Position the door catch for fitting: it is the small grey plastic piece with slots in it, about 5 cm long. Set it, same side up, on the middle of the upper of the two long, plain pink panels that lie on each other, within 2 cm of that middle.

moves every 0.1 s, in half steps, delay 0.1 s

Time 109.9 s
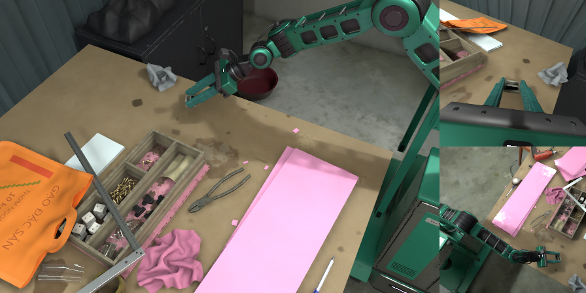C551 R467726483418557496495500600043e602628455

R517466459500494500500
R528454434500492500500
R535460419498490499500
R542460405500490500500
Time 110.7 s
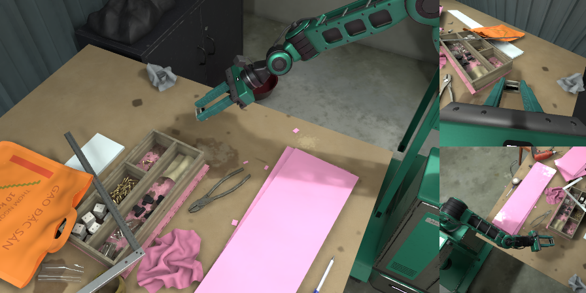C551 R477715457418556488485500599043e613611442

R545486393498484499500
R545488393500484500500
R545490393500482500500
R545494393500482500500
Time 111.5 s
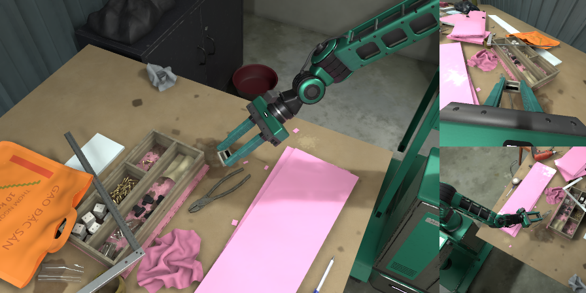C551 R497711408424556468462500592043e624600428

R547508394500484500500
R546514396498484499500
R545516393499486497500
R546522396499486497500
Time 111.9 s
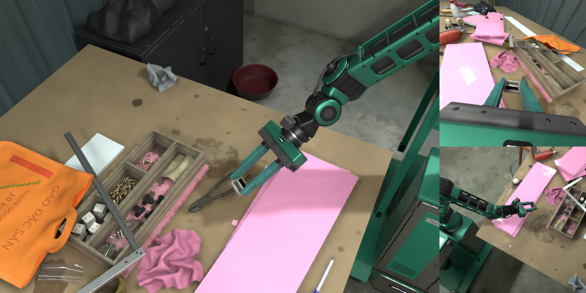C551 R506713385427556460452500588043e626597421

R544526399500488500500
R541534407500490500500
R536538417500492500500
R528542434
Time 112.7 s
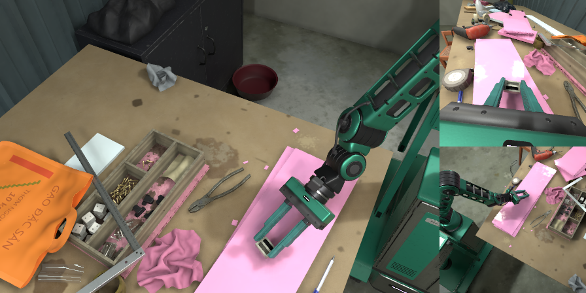C551 R520728352432557453443500582043e618601411

R504520495
R502510501
hold
hold
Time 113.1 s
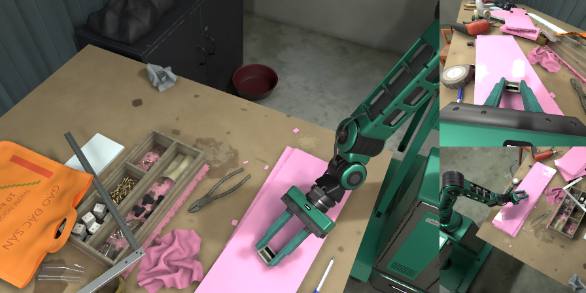C551 R521733350432557453443500582043e614603410

R501498503500500500540
R501498503500500500540
R501498503500500500540
R501498503500500500540
R501498503500500500517
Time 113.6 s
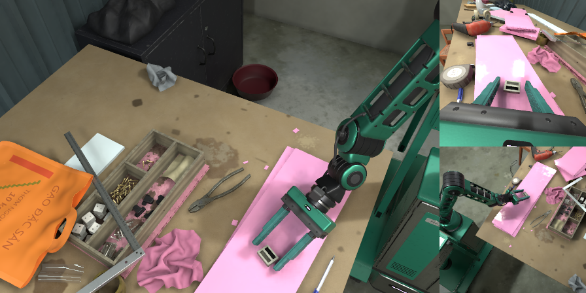C551 R521733350432556453443500582070e614603410

hold
hold
hold
hold
hold
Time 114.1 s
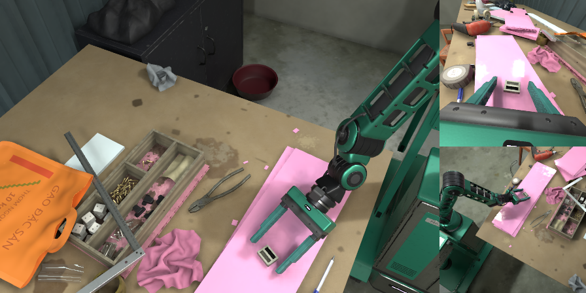C551 R521733350432556453443500582087e614603410

R502496505
R509478509
R519456516
R531434523
R539424531
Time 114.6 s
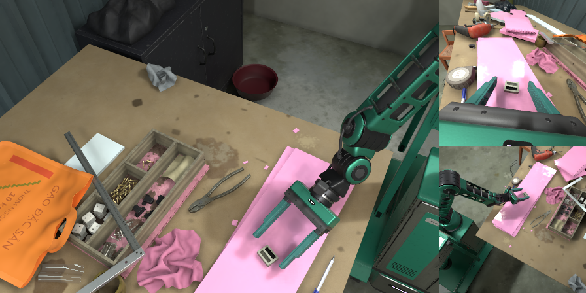C551 R523727352432556453443500582087e619600410

R545424532
R542434533
R538446528
R530458525
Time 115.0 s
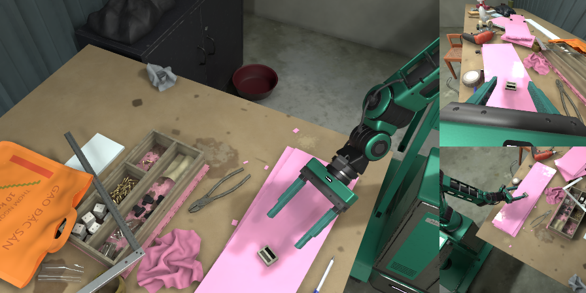C551 R532712358432556453443500582087e637591411

R517476515
hold
hold
R501498503
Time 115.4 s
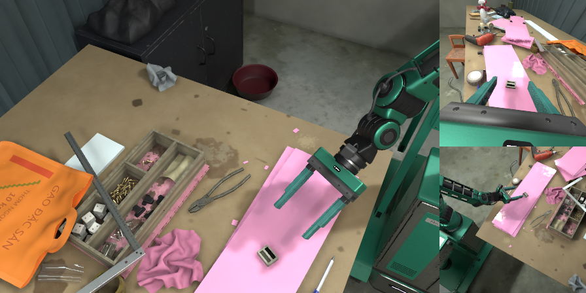C551 R535708360432556453443500582087e646589410

hold
hold
hold
hold
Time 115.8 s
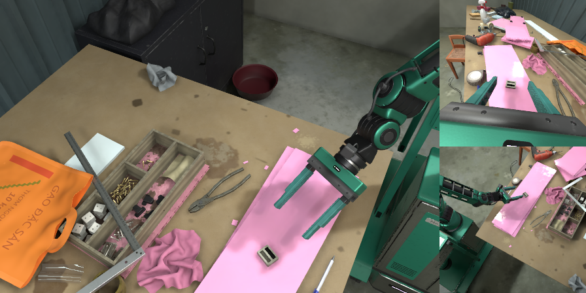C551 R535708360432556453443500582087e646589410

hold
hold
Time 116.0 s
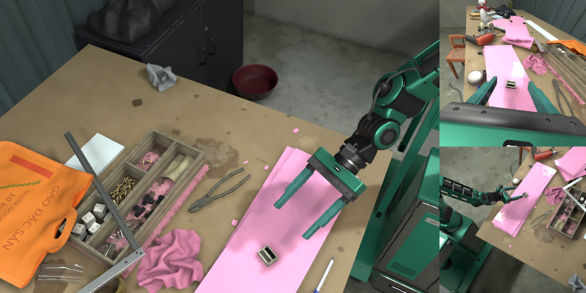C551 R535708360432556453443500582087e646589410

hold
hold
hold
hold
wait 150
done
